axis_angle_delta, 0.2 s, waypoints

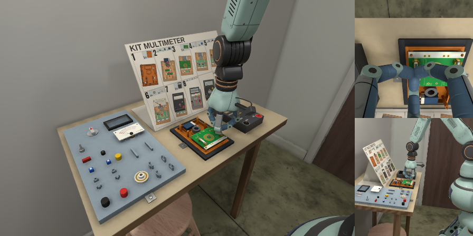R 395 -101 27, 0 0 -100, 38 92 0, 0, tips 0 -8 133, 7 3 134, -7 4 134. Camera 33 255 399, 73 -40 -55, -49 -87 -1

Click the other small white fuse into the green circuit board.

position: 0.0 0.0 -0.3; thumb: 0.0 0.3 -0.2; index: -0.5 -0.2 -0.3; middle: 0.5 -0.3 -0.3
